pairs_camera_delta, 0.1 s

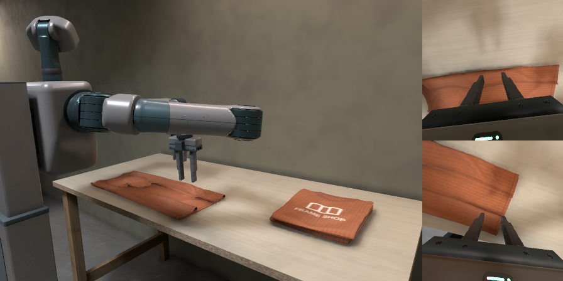R -93 149 1211, 5 97 22, 86 7 -51, 48. L -155 86 1494, 2 98 19, 80 10 -60, 51. Base. Camera 503, -3 -98 -19

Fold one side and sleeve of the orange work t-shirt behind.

R: position x=-6 y=-1 z=-1 rotation rx=-1.2 ry=+7.3 rz=+3.1 | L: position x=+37 y=+0 z=-6 rotation rx=+0.2 ry=+1.3 rz=-0.2 | base forward=+0 left=+0 turn_left=+0.0
